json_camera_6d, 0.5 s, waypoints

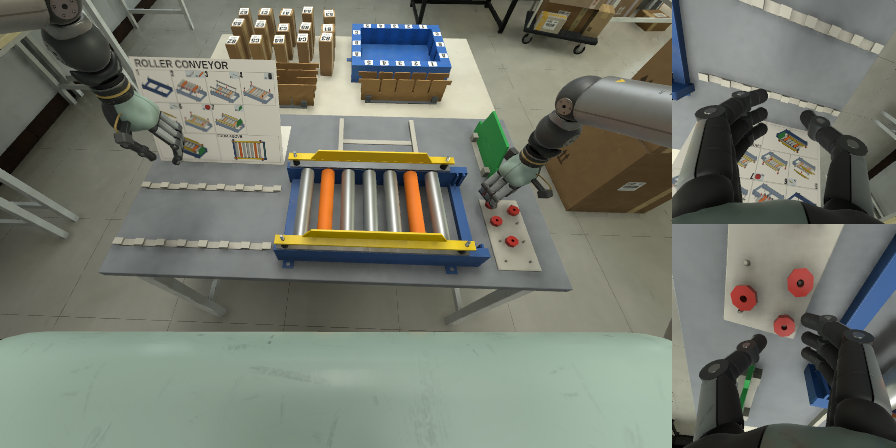R 468 -83 758, 0 50 87, -94 30 -17, 40, tips 0 -30 145, 23 28 147, 0 28 147, -23 28 147. L -401 -164 611, -1 49 87, -98 15 -9, 38, tips 0 29 145, 23 -27 147, 0 -27 147, -23 -27 146. Base. Head 0 60. Camera 679, 0 -50 -87
{"right": {"position": [0.468, -0.083, 0.758], "rotation": [0.349, 0.813, -0.465, -0.937, 0.304, -0.171], "gripper": 0.040, "thumb": [0.000, -0.030, 0.145], "index": [0.023, 0.028, 0.147], "middle": [0.000, 0.028, 0.147], "ring": [-0.023, 0.028, 0.147]}, "left": {"position": [-0.401, -0.164, 0.611], "rotation": [0.177, 0.856, -0.486, -0.984, 0.151, -0.093], "gripper": 0.038, "thumb": [0.000, 0.029, 0.145], "index": [0.023, -0.027, 0.147], "middle": [0.000, -0.027, 0.147], "ring": [-0.023, -0.027, 0.146]}, "base": [0.000, 0.000, 0.000], "head": [0.002, 1.047]}

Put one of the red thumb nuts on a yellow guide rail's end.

{"right": {"position": [0.468, -0.066, 0.786], "rotation": [0.349, 0.813, -0.465, -0.937, 0.304, -0.172], "gripper": 0.040, "thumb": [0.000, -0.029, 0.145], "index": [0.023, 0.027, 0.147], "middle": [0.000, 0.027, 0.147], "ring": [-0.023, 0.027, 0.146]}, "left": {"position": [-0.401, -0.165, 0.611], "rotation": [0.177, 0.856, -0.486, -0.984, 0.150, -0.093], "gripper": 0.038, "thumb": [0.000, 0.028, 0.145], "index": [0.023, -0.027, 0.147], "middle": [0.000, -0.027, 0.147], "ring": [-0.023, -0.027, 0.146]}, "base": [0.000, 0.000, 0.000], "head": [0.002, 1.047]}
